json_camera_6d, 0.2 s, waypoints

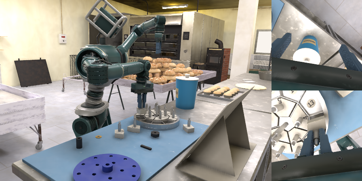R 30 79 1185, -4 98 21, -86 8 -50, 13. L 157 -268 1558, -3 98 21, 21 -20 96, 110. Base. Camera 436, 3 -98 -21
{"right": {"position": [0.030, 0.079, 1.185], "rotation": [0.507, 0.200, -0.838, -0.861, 0.078, -0.503], "gripper": 0.013}, "left": {"position": [0.157, -0.268, 1.558], "rotation": [-0.977, -0.074, 0.202, 0.213, -0.198, 0.957], "gripper": 0.110}, "base": [0.000, 0.000, 0.000]}

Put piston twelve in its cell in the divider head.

{"right": {"position": [0.030, 0.095, 1.190], "rotation": [0.510, 0.199, -0.837, -0.860, 0.086, -0.503], "gripper": 0.000}, "left": {"position": [0.156, -0.268, 1.558], "rotation": [-0.977, -0.074, 0.202, 0.213, -0.198, 0.957], "gripper": 0.110}, "base": [0.000, 0.000, 0.000]}
